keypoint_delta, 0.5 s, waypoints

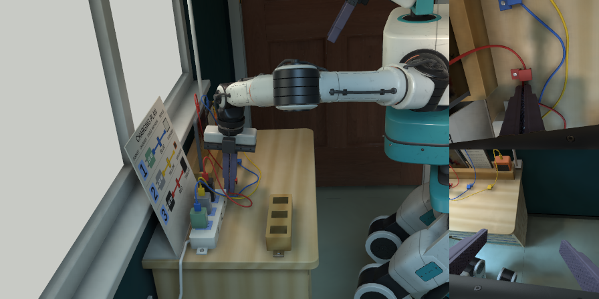R 292 432 1611, -52 85 -6, 17 16 97, 128. L -59 695 1193, -12 99 2, 98 12 -13, 3. Camera 709, -5 44 90, 99 10 0

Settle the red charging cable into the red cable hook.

R500500500 L499499486496500501504501500
